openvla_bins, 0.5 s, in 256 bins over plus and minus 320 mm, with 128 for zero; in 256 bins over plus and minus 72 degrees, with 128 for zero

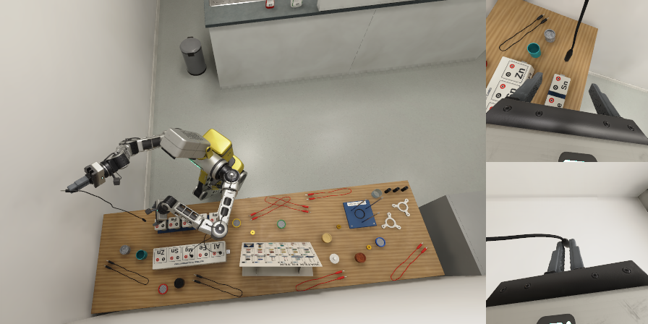R -656 102 990, -59 51 -62, 35 -53 -77, 11. L -499 303 1458, -59 45 68, -19 -89 42, 90. Base. Camera 2467, -5 -42 -91

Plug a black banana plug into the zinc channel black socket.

128 128 128 128 128 128 1 111 136 134 120 129 129 94 128 128 128
